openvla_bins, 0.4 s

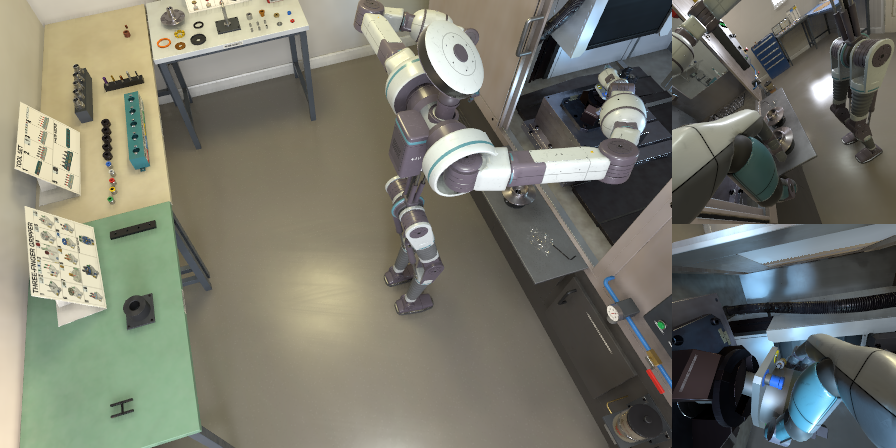R 1178 -584 2057, 71 0 71, -34 -88 34, 85, tips 23 6 153, 30 112 155, 5 112 154. L 606 -595 2250, 6 52 85, -34 -79 51, 19, tips 22 -31 153, 23 -85 155, 9 -55 93. Base. Camera 1805, -5 -53 -84

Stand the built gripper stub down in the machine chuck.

124 125 125 124 141 120 151 127 129 128 128 128 128 128 128 128 128 128 128 128 128 128 41 128 128 128 128 128 128 128 128 128 128 128 128
